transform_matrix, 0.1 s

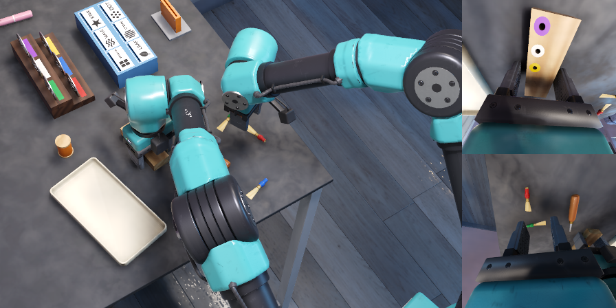R 627 -189 91, 0 1 -100, -24 97 1, 40. L 733 -17 12, 0 0 -100, -9 -100 0, 60. Camera 43 488 1367, 36 -39 -85, -70 -72 4
right matrix: -0.970 -0.242 0.003 0.627 -0.242 0.970 0.010 -0.189 -0.005 0.009 -1.000 0.091; gripper: 0.040
left matrix: 0.996 -0.090 0.003 0.733 -0.090 -0.996 0.001 -0.017 0.003 -0.001 -1.000 0.012; gripper: 0.060

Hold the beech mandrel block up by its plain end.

left matrix: 0.996 -0.090 0.006 0.733 -0.090 -0.996 0.009 -0.017 0.005 -0.010 -1.000 0.010; gripper: 0.020
